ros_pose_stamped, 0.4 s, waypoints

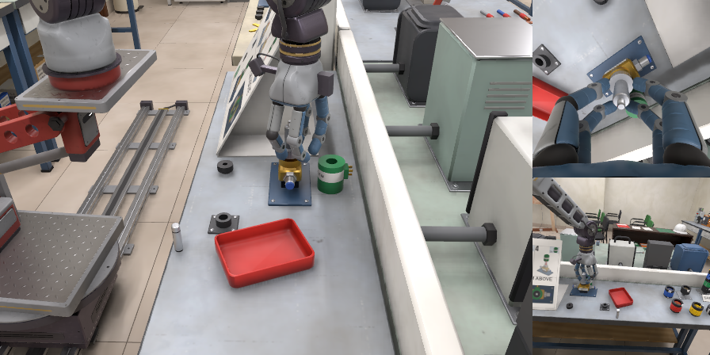R 821 -337 76, 1 0 -100, 45 89 0, 28, tips 18 -22 147, 18 23 146, -18 13 144, -18 -14 144. Base. Camera 866 -1019 463, -12 83 -54, 99 13 -2
pose: {position: {x: 0.8215, y: -0.3368, z: 0.0759}, orientation: {x: 0.232, y: 0.973, z: 0.000, w: 0.004}}
gripper: {position: 0.0283}
thumb: {thumb_x: 0.0184, thumb_y: -0.0217, thumb_z: 0.1467}
index: {index_x: 0.0184, index_y: 0.0226, index_z: 0.1463}
middle: {middle_x: -0.0184, middle_y: 0.0129, middle_z: 0.1439}
ring: {ring_x: -0.0184, ring_y: -0.0138, ring_z: 0.1441}
base: {forward: 0.0000, left: 0.0000, turn_left: 0.000}

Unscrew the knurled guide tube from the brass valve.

pose: {position: {x: 0.8231, y: -0.3308, z: 0.0760}, orientation: {x: 0.058, y: 0.998, z: -0.004, w: 0.003}}
gripper: {position: 0.0138}
thumb: {thumb_x: 0.0183, thumb_y: -0.0201, thumb_z: 0.1462}
index: {index_x: 0.0184, index_y: 0.0200, index_z: 0.1457}
middle: {middle_x: -0.0184, middle_y: 0.0114, middle_z: 0.1437}
ring: {ring_x: -0.0184, ring_y: -0.0122, ring_z: 0.1438}
base: {forward: 0.0000, left: 0.0001, turn_left: 0.000}
